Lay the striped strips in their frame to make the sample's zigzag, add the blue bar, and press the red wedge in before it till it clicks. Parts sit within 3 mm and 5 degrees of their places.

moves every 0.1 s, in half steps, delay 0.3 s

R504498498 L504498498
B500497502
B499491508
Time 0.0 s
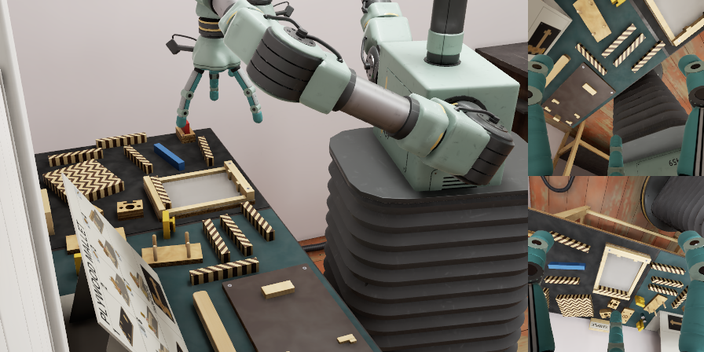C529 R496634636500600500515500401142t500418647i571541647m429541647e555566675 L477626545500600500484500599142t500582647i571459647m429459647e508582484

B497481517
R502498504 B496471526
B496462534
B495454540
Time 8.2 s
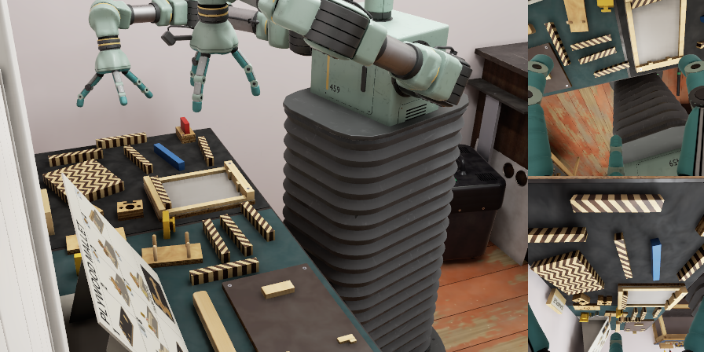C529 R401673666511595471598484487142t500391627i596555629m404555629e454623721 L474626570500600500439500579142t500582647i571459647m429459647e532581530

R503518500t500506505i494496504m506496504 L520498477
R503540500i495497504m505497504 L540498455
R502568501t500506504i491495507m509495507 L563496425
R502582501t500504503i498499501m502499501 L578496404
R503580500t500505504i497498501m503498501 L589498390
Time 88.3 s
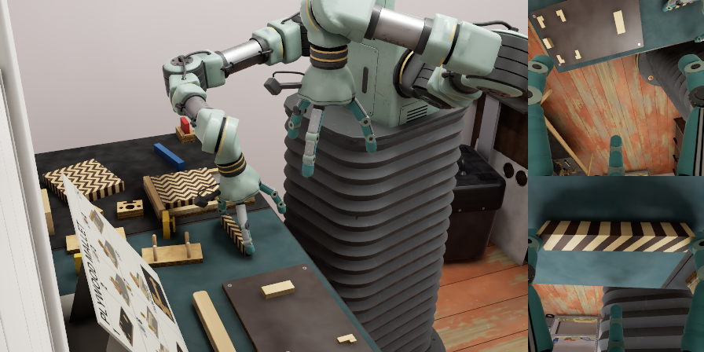C529 R494698559527595513505485599142t500412643i574546643m439535650e454635617 L525626504500600500439500579142t500582647i571459647m429459647e593585499

R478414594498504496500
R471438627498504496500
R467464646498506496500t499509503i491487505
R465482655498506496500t499509503
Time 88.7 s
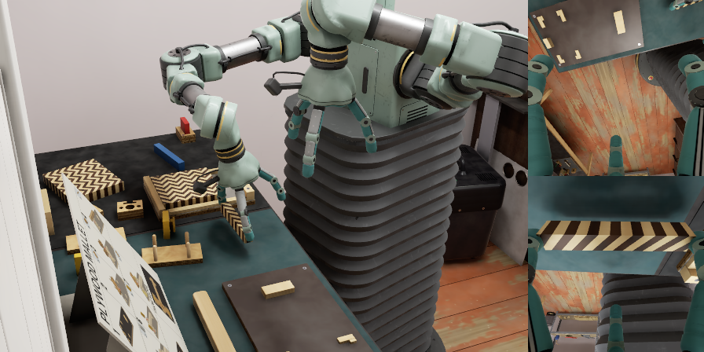C529 R493689561528595513506485599142t500413643i575546643m439535650e451630620 L525626504500600500439500579142t500582647i571459647m429459647e593586499

R465492657498506496500t499509503i491488505
R467498656498506496500t499509504i492488505
R469512650498504496500t499509504
R472528635498504496500t498509504i493488505
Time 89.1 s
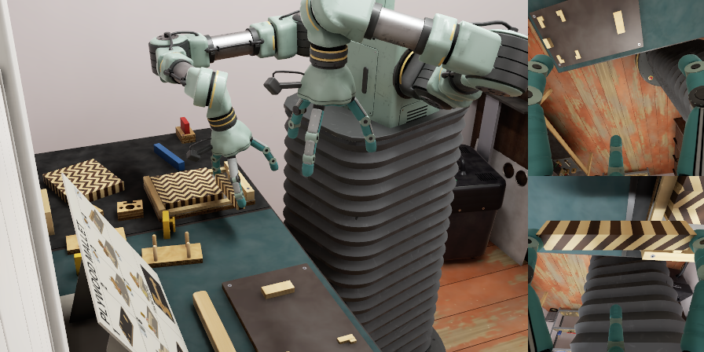C529 R489681581530595510508487599142t500413643i576545643m439535650e442628639 L525626504500600500439500579142t500582647i571459647m429459647e593586499

R480546598t498510504
R489556560t498510504
R497544528t498509503
Rt498509503
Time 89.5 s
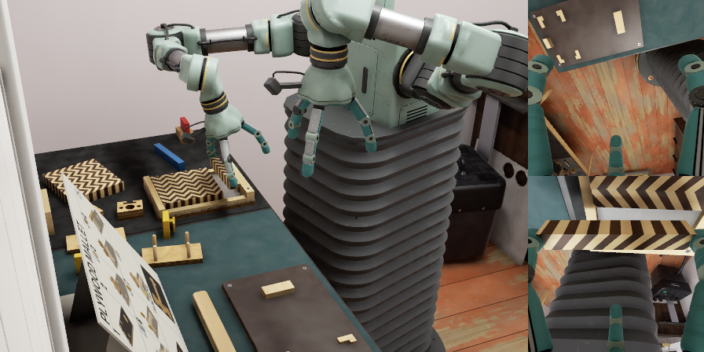C529 R484683603532594508511488599142t500412643i576545643m439535650e437630663 L525626504500600500439500579142t500582647i571459647m429459647e593586499

Rt498509503
R500502503t498509503
Rt498509503
Rt498509504
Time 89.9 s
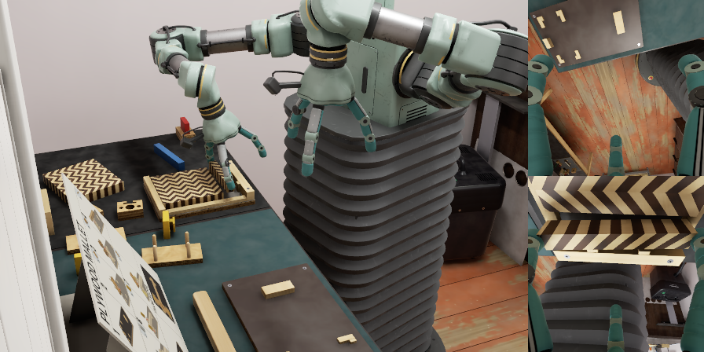C529 R482690611533594508511488599142t500413643i577545643m439535650e438634672 L525626504500600500439500579142t500582647i571459647m429459647e593586499

Rt498509504
Rt498509504i491489505
R501502498499502502500t498509503
R500510497499502504500t498509503
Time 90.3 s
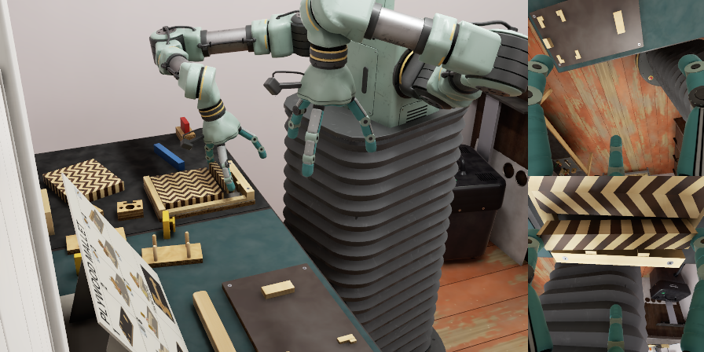C529 R482690611533594508511488599142t500413643i577545643m439535650e438634672 L525626504500600500439500579142t500582647i571459647m429459647e593586499

R497514498t498509503
R495512504t498509503
R494508505t498510504
R495508504503500502500t498510504
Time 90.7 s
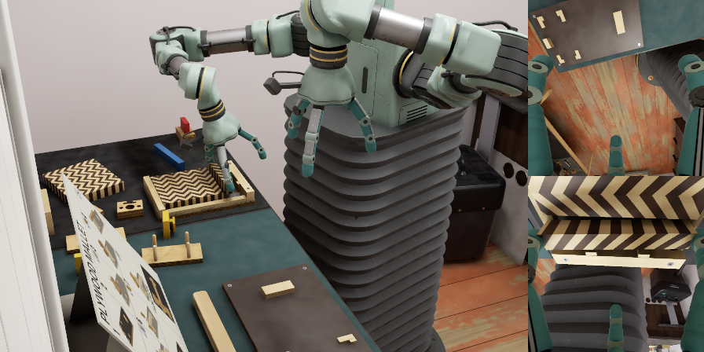C529 R482691611533594507512488599142t500413643i577545643m439535650e438634672 L525626504500600500439500579142t500582647i571459647m429459647e593586499

R496510499506500502500t499505502i496495503
R498510496508500503500t500500499i500500501
R499508494508500503500t500499500i502501499m499501500
Rt500498499i502501498m497502500
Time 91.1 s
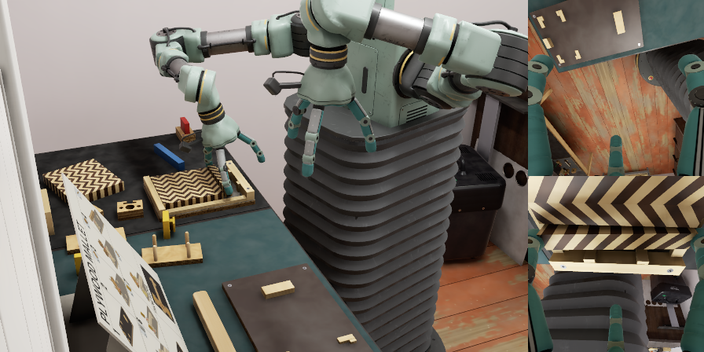C529 R481693611531595507512488599142t500413643i577545643m439535650e438635672 L525626504500600500439500579142t500582647i571459647m429459647e593586499

Rt500497499i503501497m496502500
Rt500493496i506503494m488507495
Rt500492494i509505492m484509490
Rt500495496i505502495m485509490
